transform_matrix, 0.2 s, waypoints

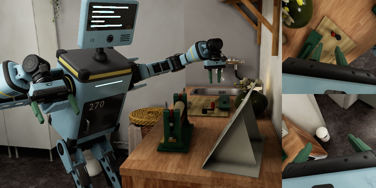R 464 -442 1140, 70 -5 -71, -8 -100 0, 110. L 422 566 1086, 1 0 -100, -60 -80 0, 38. Base. Camera 1274 -860 1381, -70 68 -21, 70 71 -6
right matrix: 0.709 -0.080 0.700 0.464 -0.058 -0.997 -0.055 -0.442 0.703 -0.002 -0.712 1.140; gripper: 0.110
left matrix: 0.802 -0.598 0.007 0.422 -0.598 -0.802 -0.002 0.566 0.007 -0.003 -1.000 1.086; gripper: 0.038
base: 0.000 0.000 0.000

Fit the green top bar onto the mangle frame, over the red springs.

right matrix: 0.710 -0.080 0.700 0.464 -0.058 -0.997 -0.055 -0.442 0.702 -0.001 -0.712 1.140
left matrix: 0.723 -0.691 0.011 0.410 -0.691 -0.723 0.005 0.619 0.004 -0.011 -1.000 1.078
